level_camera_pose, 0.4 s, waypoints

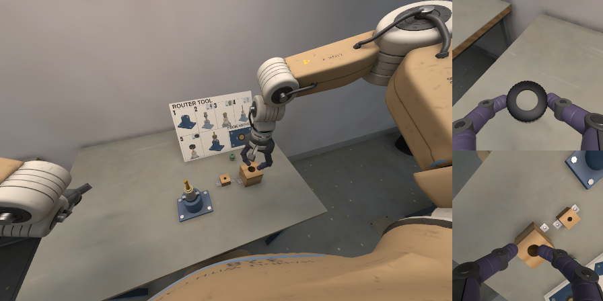R 103 444 327, 0 100 0, -88 0 48, 23, tips 0 -20 146, 0 20 147. L -472 441 194, -56 71 44, 62 0 79, 42, tips 0 29 145, 0 -30 146. Base. Head -17 48. Camera 645, 0 75 67, 100 0 0
R526611332500600500412500548023t500500500i500500500 L382610298444571544562500579042t500500500i500500500 B500500500 E500500

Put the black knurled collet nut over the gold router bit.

L407607303460571559583500556028t500468487i500548474
